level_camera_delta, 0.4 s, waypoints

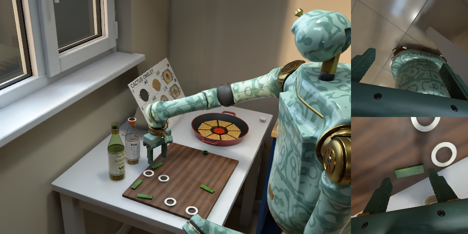R -41 847 1265, 1 100 1, -70 1 -72, 62. L 92 953 764, 0 100 0, 4 0 100, 110. Base. Camera 1662, 2 46 89, 100 -4 0

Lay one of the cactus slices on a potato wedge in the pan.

R501528499500500501500 B500500500
